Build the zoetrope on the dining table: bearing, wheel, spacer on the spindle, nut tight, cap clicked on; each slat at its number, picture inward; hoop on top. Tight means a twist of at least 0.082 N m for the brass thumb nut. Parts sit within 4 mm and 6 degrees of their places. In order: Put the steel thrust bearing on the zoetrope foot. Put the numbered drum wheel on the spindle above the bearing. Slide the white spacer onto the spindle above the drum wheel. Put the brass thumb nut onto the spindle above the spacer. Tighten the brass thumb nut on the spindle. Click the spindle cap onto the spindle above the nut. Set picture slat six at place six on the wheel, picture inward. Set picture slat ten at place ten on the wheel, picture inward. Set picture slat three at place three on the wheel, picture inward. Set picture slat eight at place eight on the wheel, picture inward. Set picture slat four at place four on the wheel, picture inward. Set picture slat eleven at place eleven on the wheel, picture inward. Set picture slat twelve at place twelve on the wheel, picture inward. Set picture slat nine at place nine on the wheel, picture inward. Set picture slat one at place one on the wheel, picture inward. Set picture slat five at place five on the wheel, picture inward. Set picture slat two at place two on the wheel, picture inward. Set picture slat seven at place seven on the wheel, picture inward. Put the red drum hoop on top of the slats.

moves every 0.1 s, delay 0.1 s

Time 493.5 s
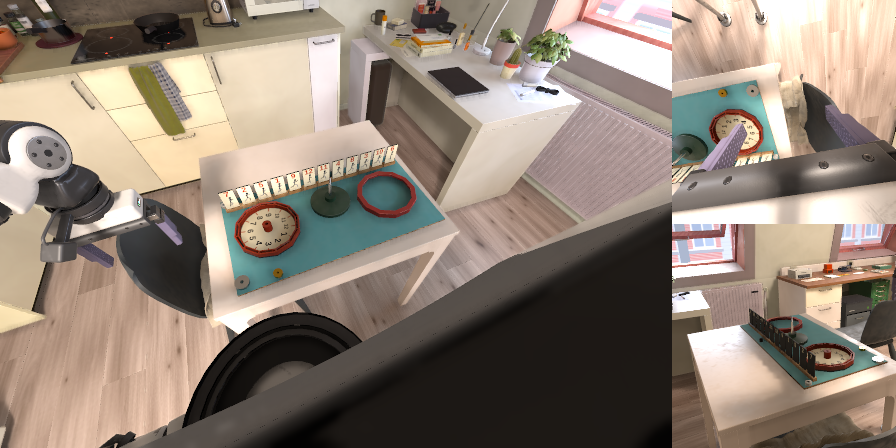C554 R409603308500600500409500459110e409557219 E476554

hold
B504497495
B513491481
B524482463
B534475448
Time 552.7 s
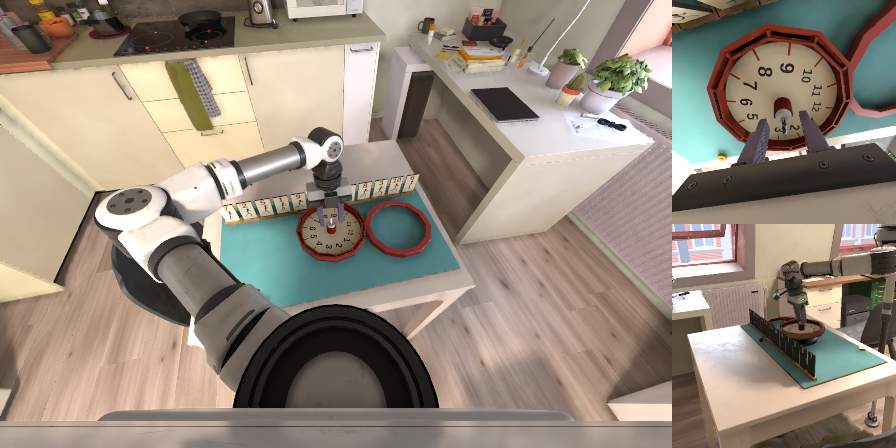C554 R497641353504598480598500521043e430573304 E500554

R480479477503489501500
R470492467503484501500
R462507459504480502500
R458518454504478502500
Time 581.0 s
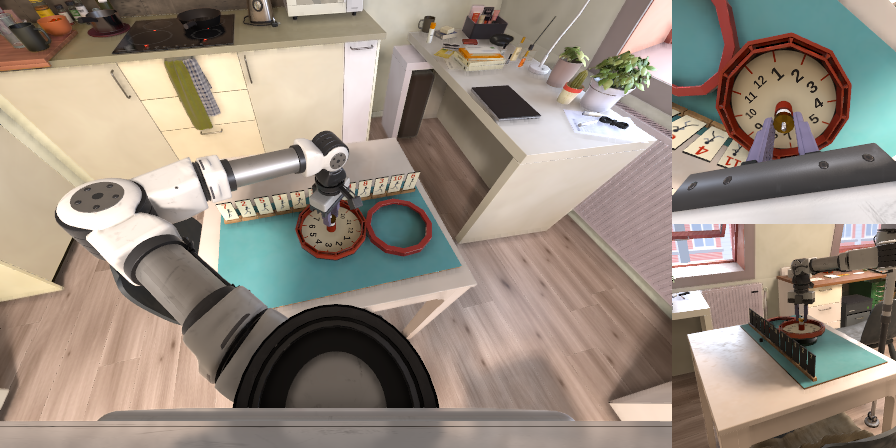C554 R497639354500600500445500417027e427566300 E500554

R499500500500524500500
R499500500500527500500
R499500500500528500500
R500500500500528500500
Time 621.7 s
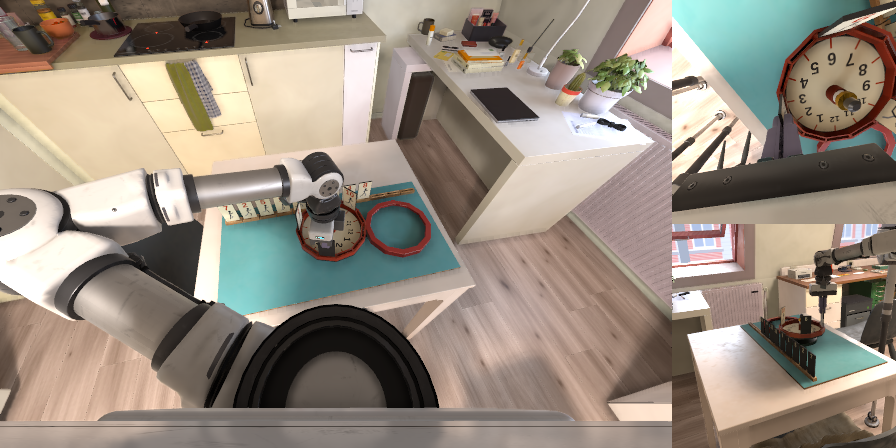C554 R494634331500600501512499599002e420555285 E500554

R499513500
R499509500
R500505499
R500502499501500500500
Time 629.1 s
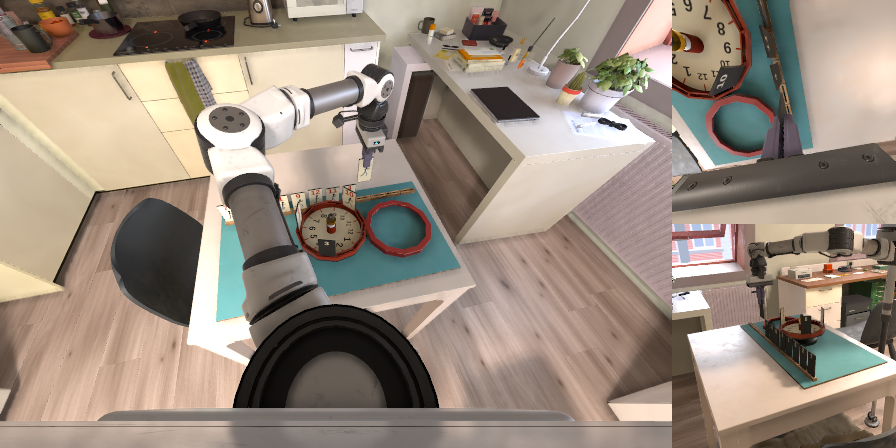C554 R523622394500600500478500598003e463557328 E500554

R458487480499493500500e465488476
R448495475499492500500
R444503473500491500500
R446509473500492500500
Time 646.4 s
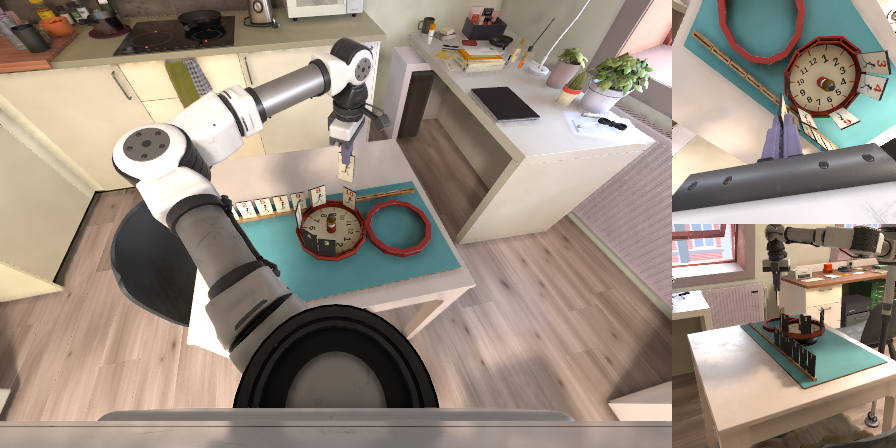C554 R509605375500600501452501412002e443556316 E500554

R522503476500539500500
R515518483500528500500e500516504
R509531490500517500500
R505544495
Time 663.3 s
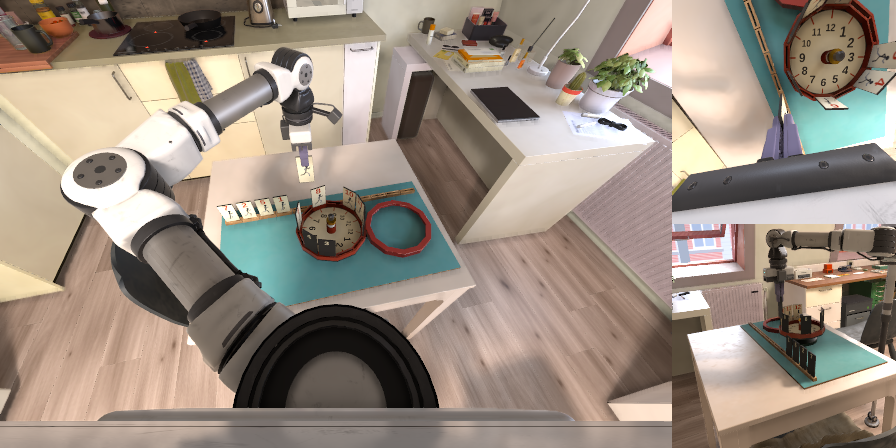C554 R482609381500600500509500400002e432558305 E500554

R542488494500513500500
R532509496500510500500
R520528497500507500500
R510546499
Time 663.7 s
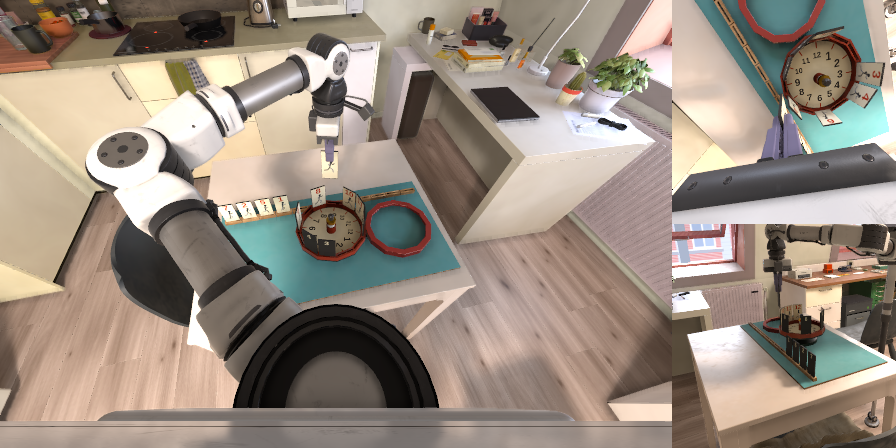C554 R498607378500600500492500400002e438555311 E500554

R503554500
R500545499
R499529499
R500513500
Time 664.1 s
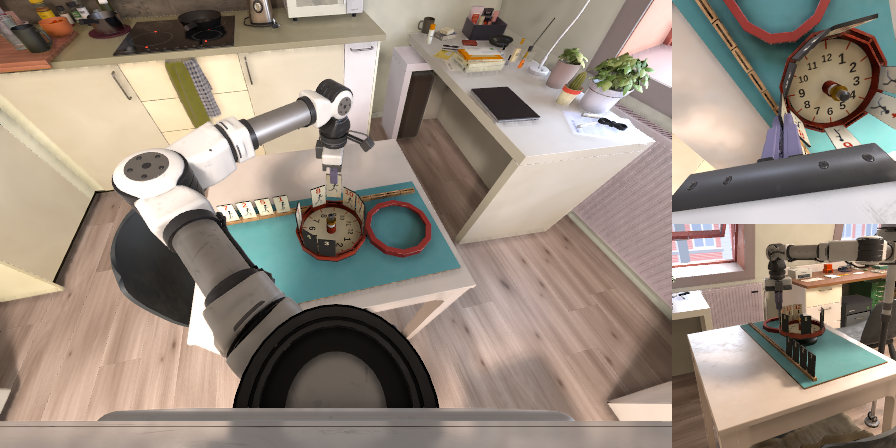C554 R500626378500600500491500400002e438565313 E500554

R500504500
hold
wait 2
R500500499
R501502498
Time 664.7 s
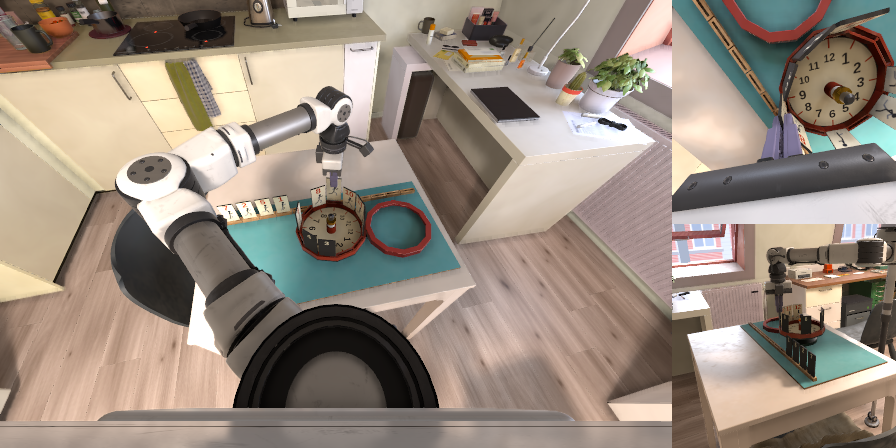C554 R500628378500600500491500400002e438566313 E500554

R502504498
R501505498
R501505498
R500505499
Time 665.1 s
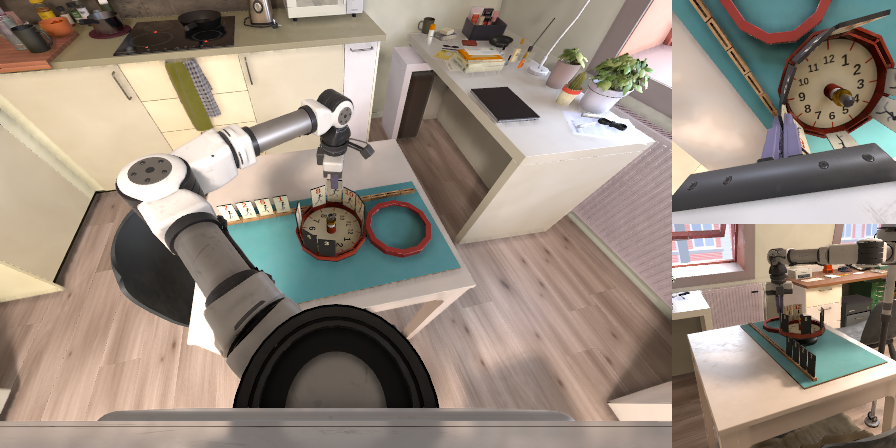C554 R500630377500600500491500400002e438567313 E500554

R500506500
R500506500
R500506500
R500508500
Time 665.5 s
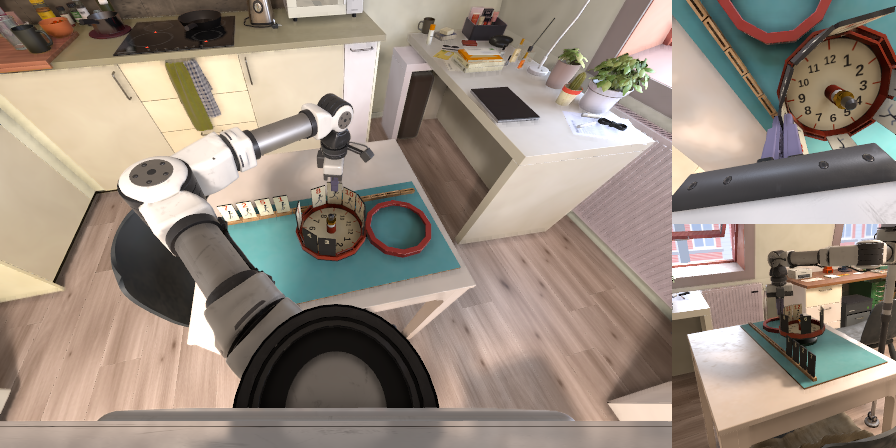C554 R500632377500600500491500400002e438568313 E500554

R500510500
R500513500
R500514500
R500514500
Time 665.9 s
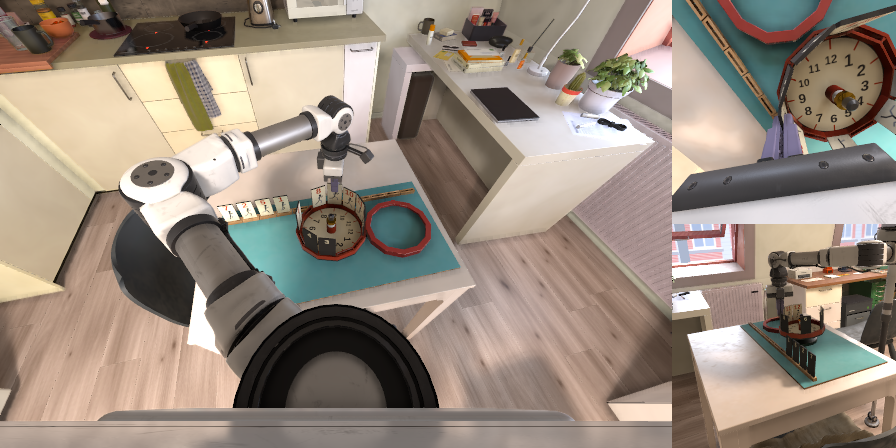C554 R500633377500600500491500400002e438569313 E500554

R500514500
R500515500
R500514500
hold
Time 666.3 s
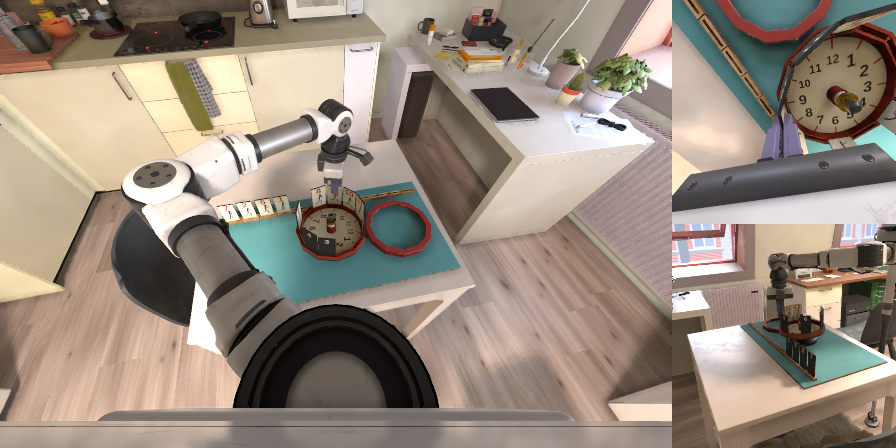C554 R500635377500600500491500400002e438570314 E500554

hold
R500508500499500500510
R500505500500500500508
R500502500500500500500
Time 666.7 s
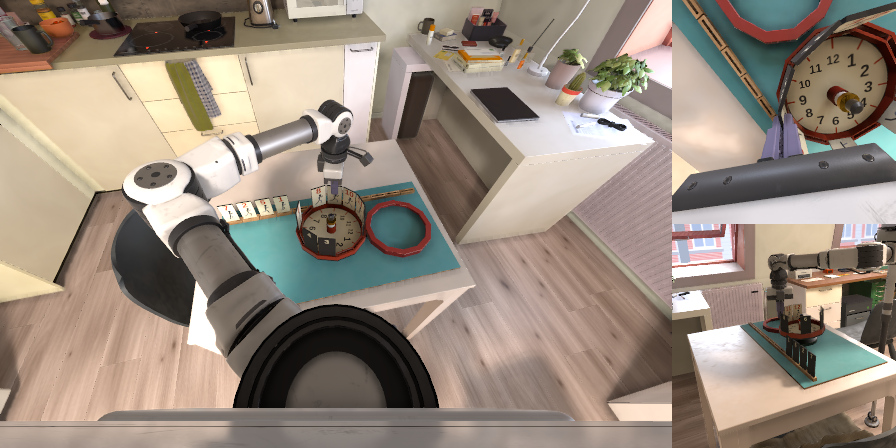C554 R500635377500600500490500400002e438570314 E500554

R500499500500500500511
hold
hold
hold
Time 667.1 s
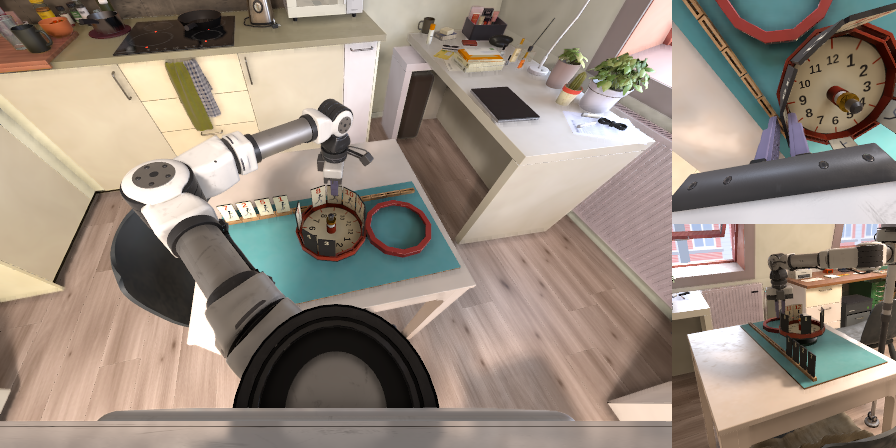C554 R500634377500600500490500400013e438569313 E500554

R500498500500500500527
R500492500
R500484501
R499475501
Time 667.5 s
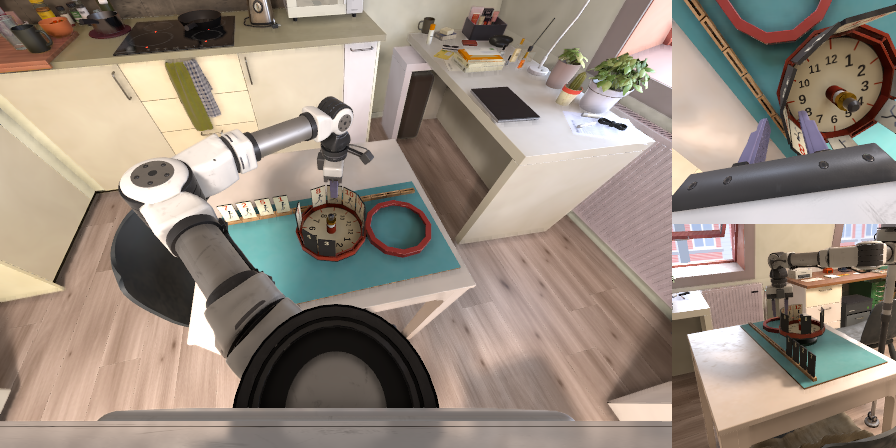C554 R500632377500600500490500400040e438569313 E500554

R498470500
R490476500500498500500
R479486501500495500500
R462498502500492500500
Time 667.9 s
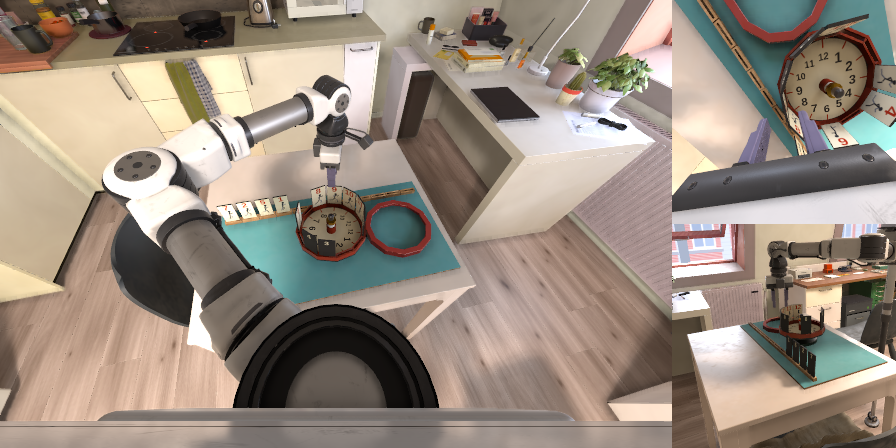C554 R497622377500600500492500400040e437563312 E500554

R449505503500489500500
R440509503500487500500
R438511503500487500500
R443513503500488500500e485511481
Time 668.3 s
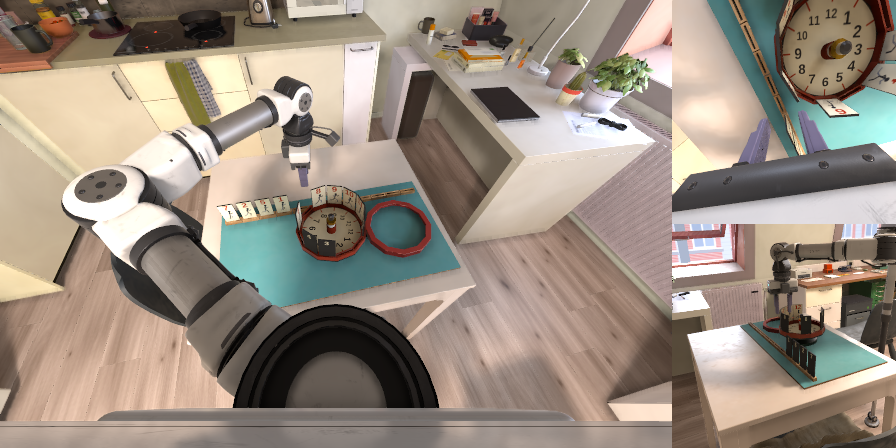C554 R475624378500600500509500400040e430563303 E500554

R453515502500490500500
R470521501500494500500
R485527501500497500500
R495533501
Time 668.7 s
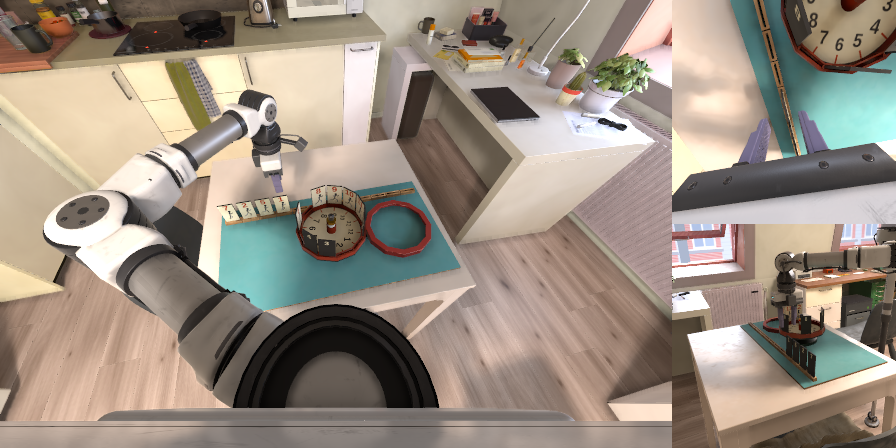C554 R458632379501600500521500402040e424568296 E500554

R499535500
R500530500
R500521500
R501510500
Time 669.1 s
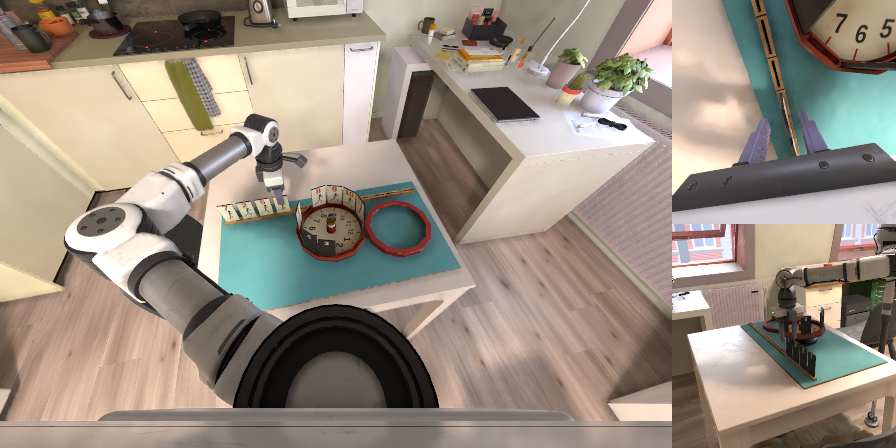C554 R457645379501600500521500402040e424575297 E500554

hold
R500500500
hold
R500501500500500500484
R500502500
R500503500500500500460
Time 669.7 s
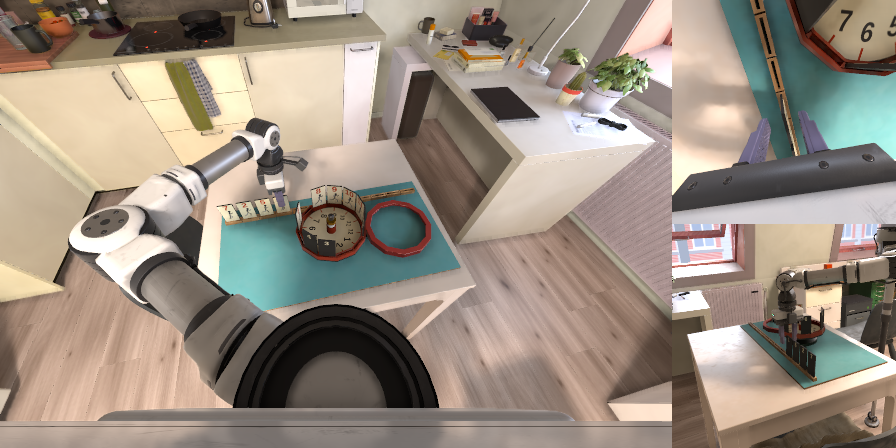C554 R458646379500600500521500402040e424576297 E500554

R500503500
hold
hold
hold
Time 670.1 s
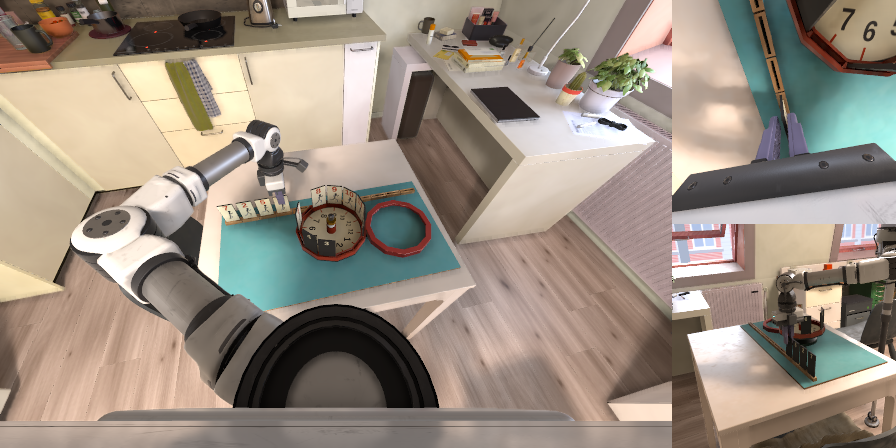C554 R458647379500600500521500402004e424577297 E500554

hold
R500498499
R500491499
R502482499500501500500
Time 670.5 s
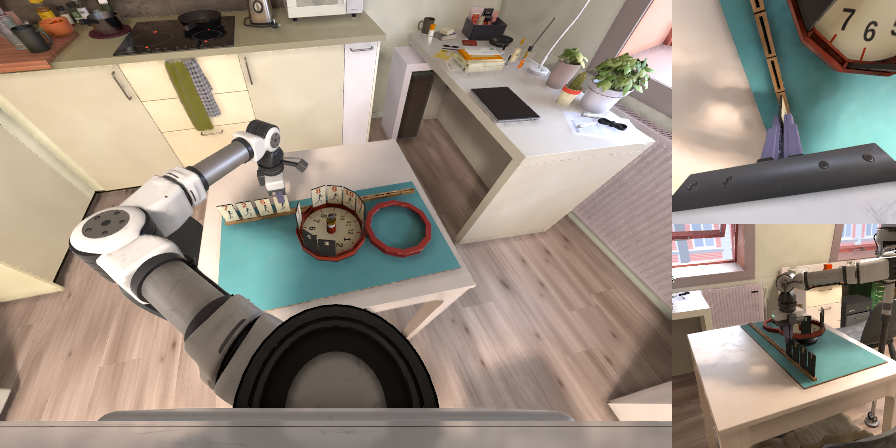C554 R458647379500600501522501402003e424577296 E500554

R506470496499507500500
R513460491499515500500
R525456484500529500500
R536457477500541500500
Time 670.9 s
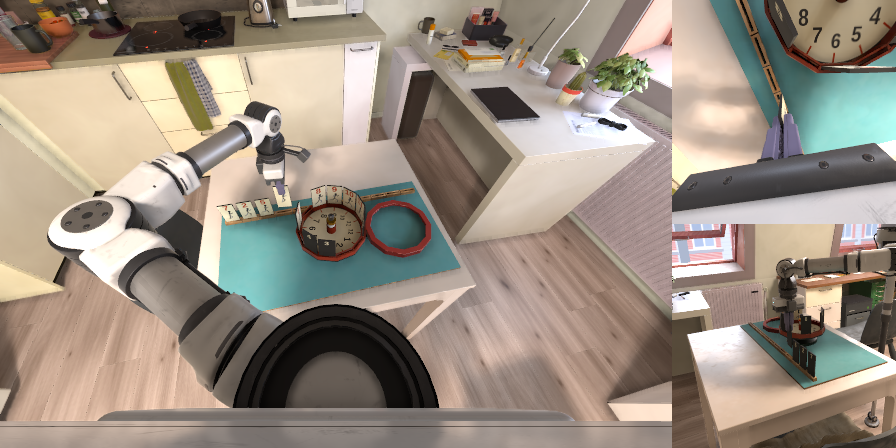C554 R462633377500600500506500400003e424570296 E500554

R543462472500549500500
R546467470499552499500e502490501
R547472469499554500500
R548475469500554500500
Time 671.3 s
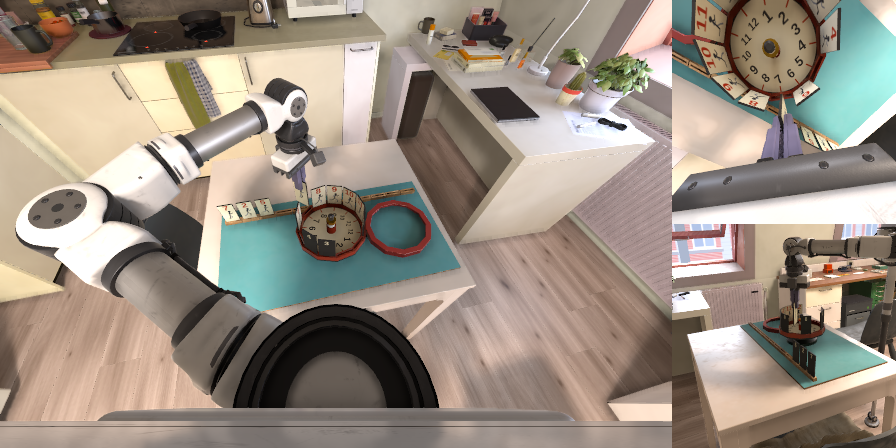C554 R480617365500600500439500421003e424563294 E500554

R548478469500554500500
R548480469499554500500
R547482469499554500500
R546486470499553499500
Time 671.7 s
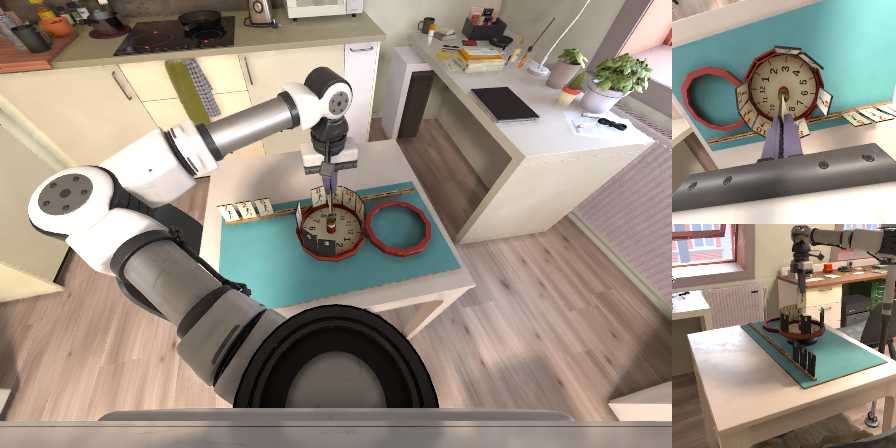C554 R500608351499600500401499489003e427560298 E500554

R541494474500547499500
R534503478500539499500
R523515485500526500500
R513526492500514500500
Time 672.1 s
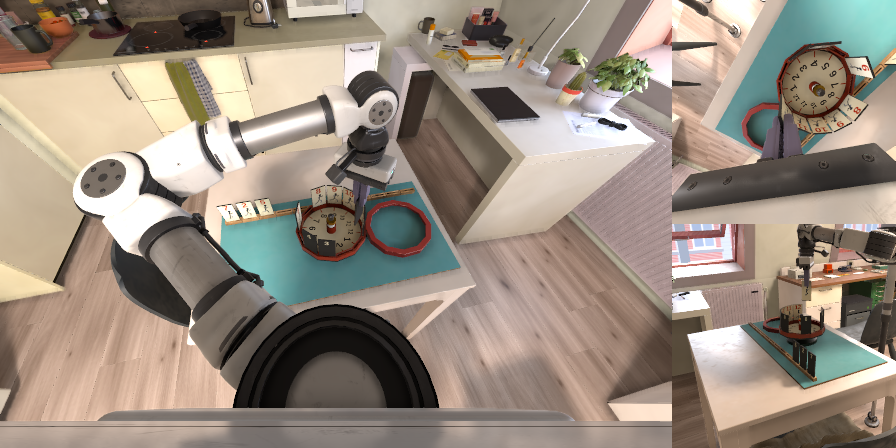C554 R516607341500600500414500551003e433561307 E500554

R505538496500506500500
R501545499
R500539500
R500526500
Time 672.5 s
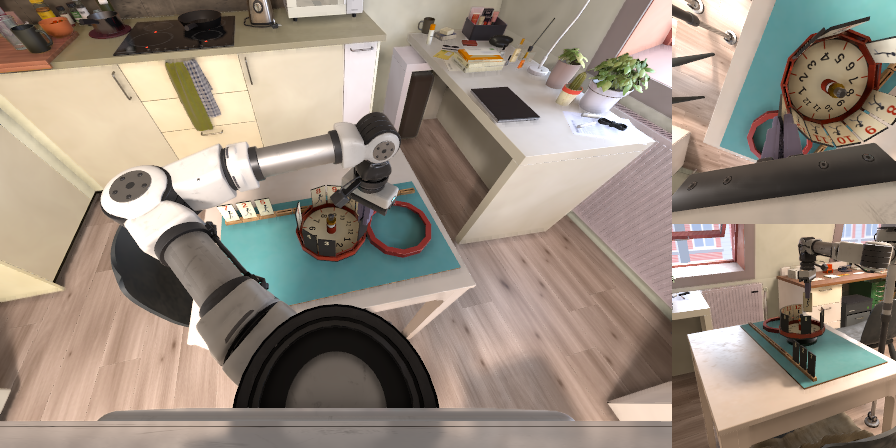C554 R518623339500600500419500558003e434569309 E500554

R500513500
hold
hold
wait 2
R499500500
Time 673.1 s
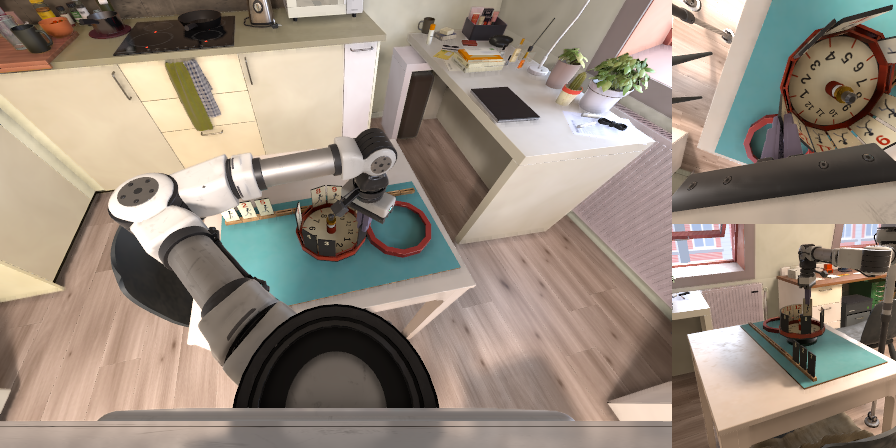C554 R518628339500600500418500558003e434572309 E500554

R497501500
R496502500
R495503500
R496504500500501500500
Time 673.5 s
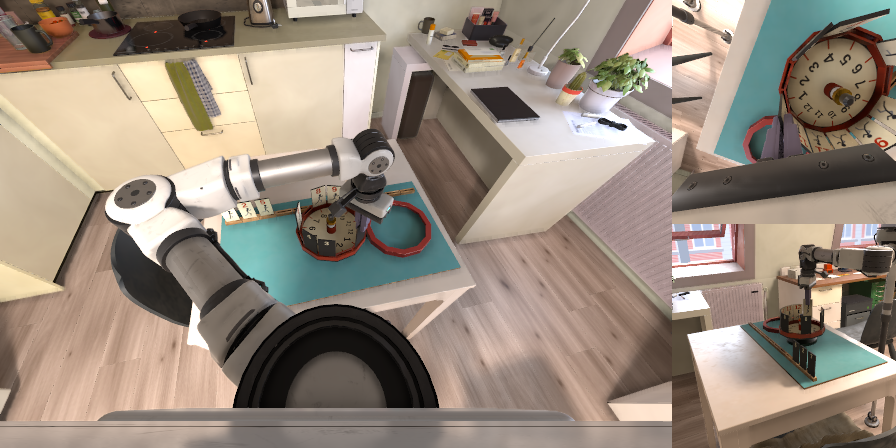C554 R517629339500600500418500558003e433573308 E500554

R498504500
R500505500
R500506500
R500506500
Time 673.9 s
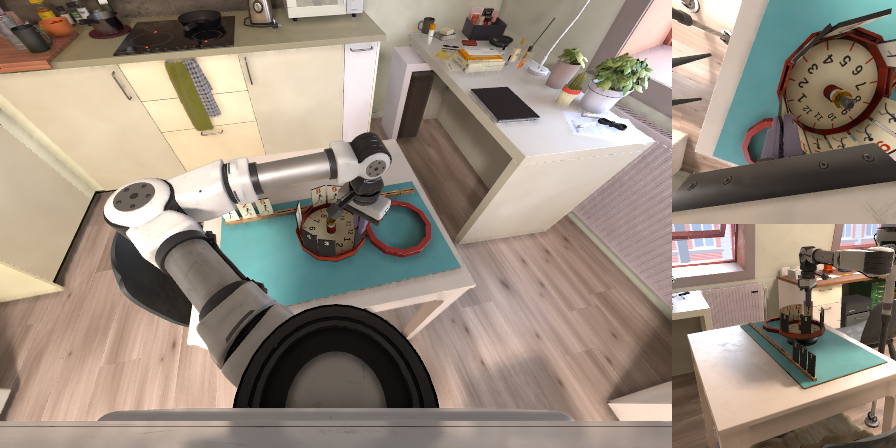C554 R516631339500600500419500559003e432573307 E500554

R500505500
R500506500
R500508500
R500509500
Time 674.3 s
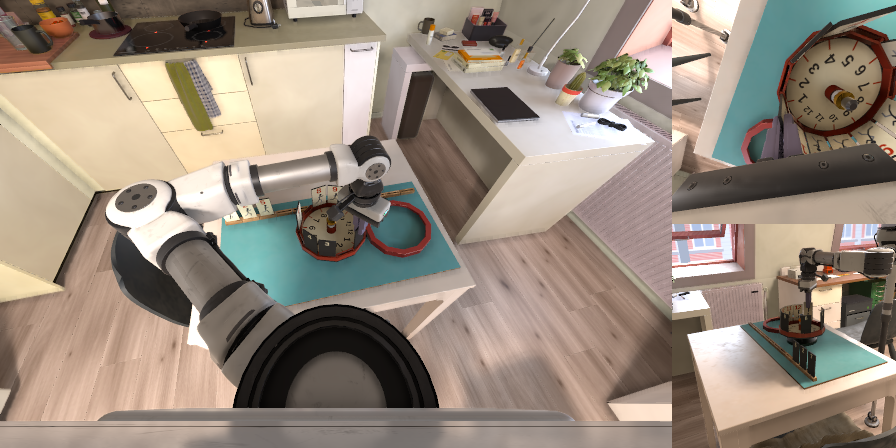C554 R516632340500600501419500559003e432574308 E500554

R500510500
R500512500
R500513500
R499513500
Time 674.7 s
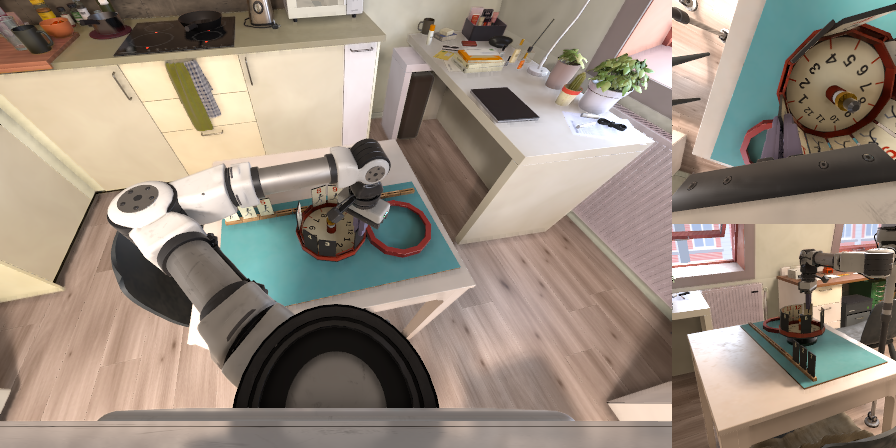C554 R516634340500600501419499559003e432575308 E500554

R499512500
R500511500
hold
hold
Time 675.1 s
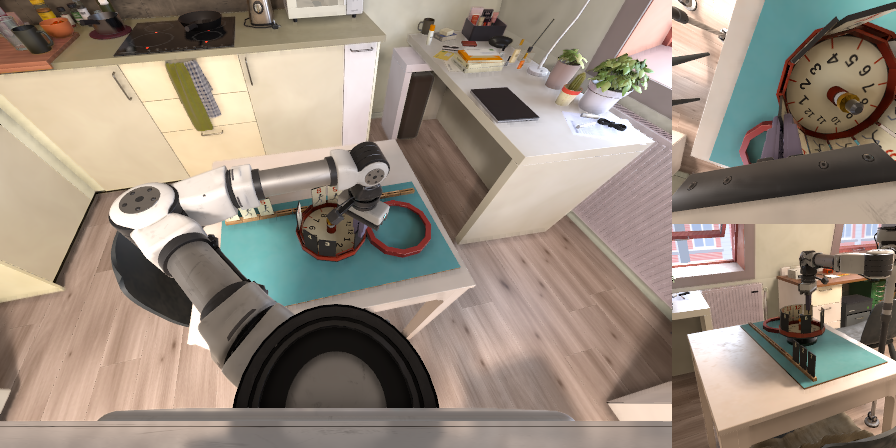C554 R516635340500600501419499559003e432576308 E500554

R500507500499500500510
R499504500499500500507
R500502499
R500499499500500500511
hold
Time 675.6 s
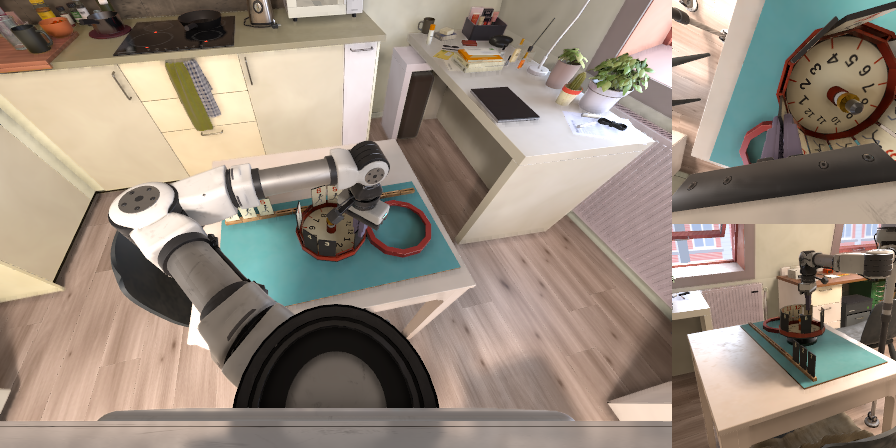C554 R516635340500600500419500559003e432575307 E500554

R500497500500499500530
R500491500e499498500
R500482500e500495501
R499471500
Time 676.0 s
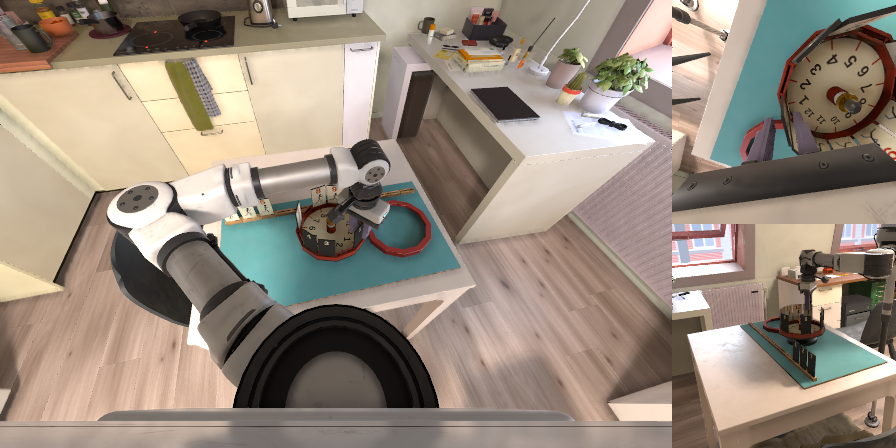C554 R516633339500600500419500558034e432575307 E500554

R499465501500499500500
R493470504500494500500
R485480508500486500500
R472492514499474500500
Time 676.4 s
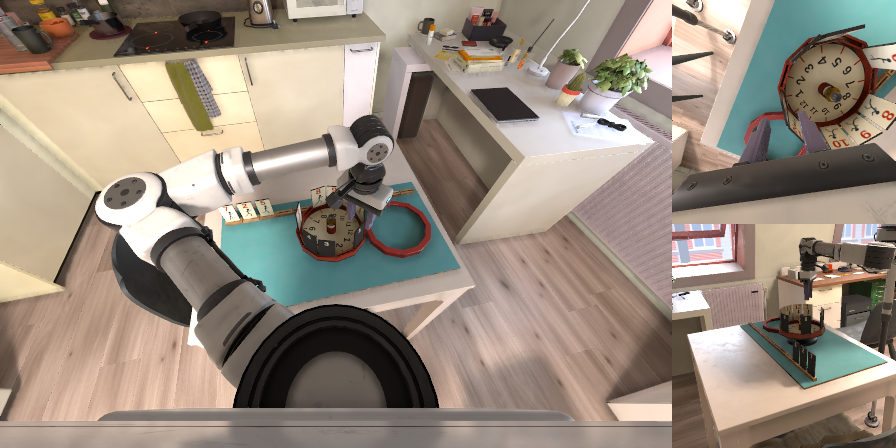C554 R515621340500600501417500555040e432570307 E500554

R461500520500463500500
R451507525500453500500
R446510528500448500500
R444512529499446500500
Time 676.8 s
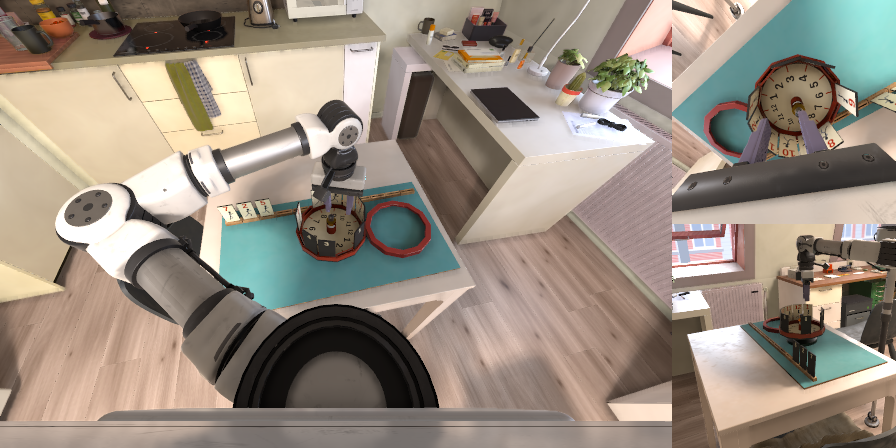C554 R499620348500600500400500507040e425568298 E500554

R444513529500446500500
R443513529500445501500
R443512529500445501500
R444513529500446501500e497506494
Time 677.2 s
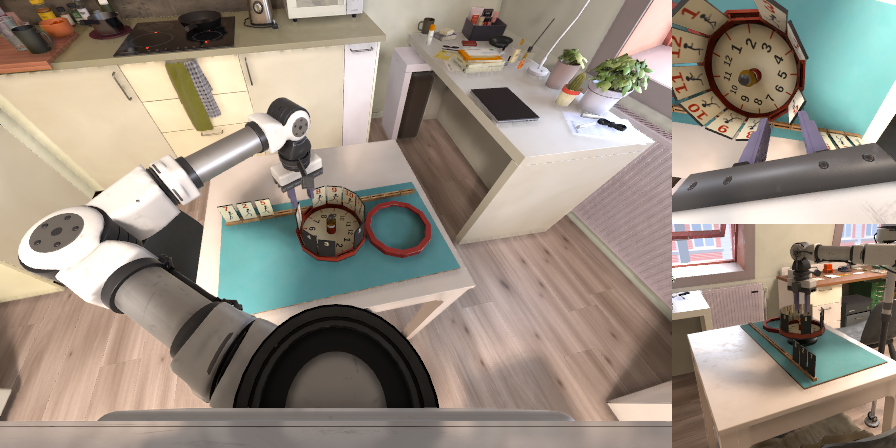C554 R476625360500600499426500433040e420569290 E500554

R445513528501447501500e499510499
R451513525501453501500e500509501
R459513521501460500500e501506503
R472514514500472500500
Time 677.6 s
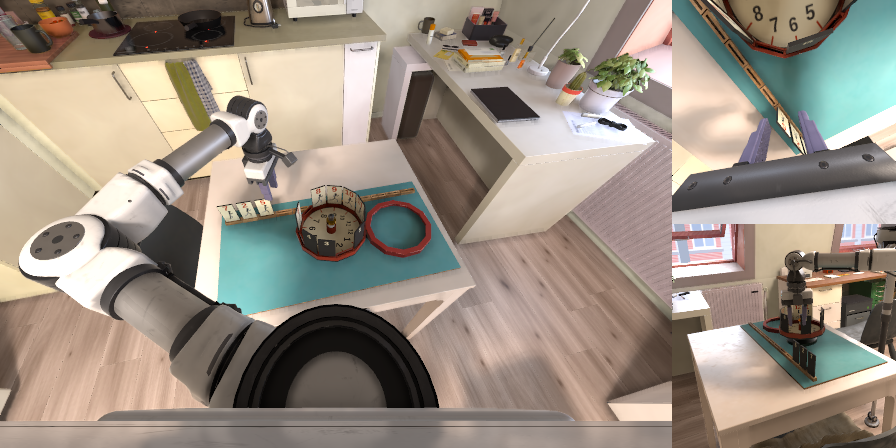C554 R453630372500600500493500400040e420572288 E500554

R484515509500484501500
R494522504500493501500
R499528502
R500528500
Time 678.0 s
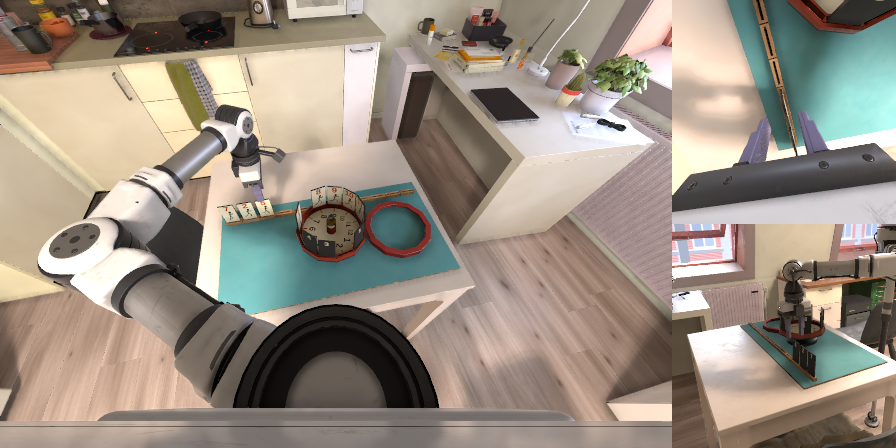C554 R444638376500600499522499402040e420576290 E500554

R500522500501501500500
R500512500
R500504500
hold
